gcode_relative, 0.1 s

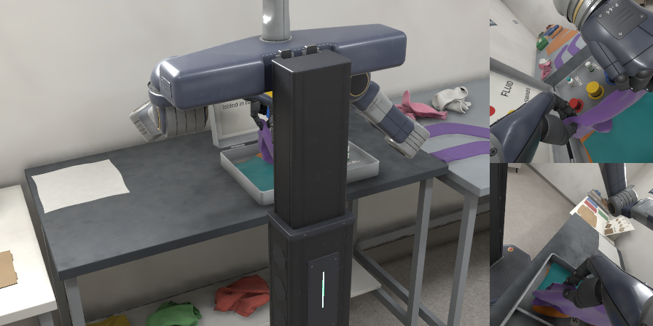R 305 -175 130, 0 0 -100, 4 100 0, 0, tips 16 37 125, 24 48 125, 8 49 127, -10 43 56, -22 42 51. L 465 -183 138, 0 0 -100, 4 100 0, 0, tips 15 -45 122, 23 -56 125, 6 -58 123, -11 -43 56, -22 -42 51. Base. Camera -1145 629 924, 81 -38 -45, -44 -90 -3

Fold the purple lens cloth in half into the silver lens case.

T1 G91 G1 X-0.3 Y3.1 Z-2.6 A0.0 B0.0 C0.0 S0.3
T2 G91 G1 X0.3 Y2.7 Z-2.7 A0.0 B0.0 C-0.1 S0.5
